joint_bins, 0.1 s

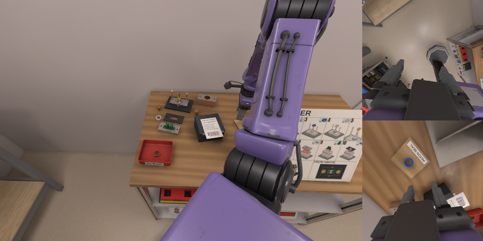R joints 160 34 -64 107 18 -41 92, 221 -634 112, 0 1 -100, -42 91 1, 46. L joints 170 -8 -42 81 53 -118 1, 403 427 509, 0 0 -100, 0 -100 0, 94. Torso joints 807. Base. Head -50 49. Camera 100 -60 670, 41 -50 -76, -77 -64 0

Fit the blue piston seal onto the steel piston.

119 139 128 117 137 128 118 124 128 128 128 128 128 128 128 255 128 128 128 128 128 128
